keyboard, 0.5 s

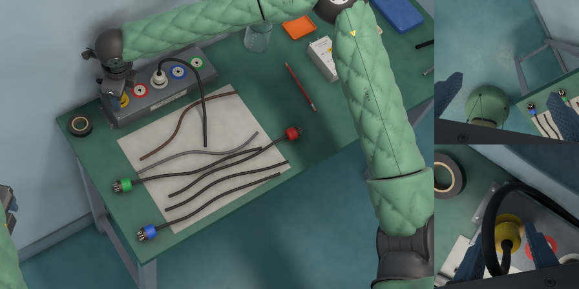R -132 1354 797, 0 100 0, 21 0 98, 46. L -304 1105 342, 0 100 0, 22 0 98, 110. Camera 1424, 8 89 44, 100 -9 0

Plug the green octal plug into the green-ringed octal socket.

R> d12 r18 s6 k2 e3
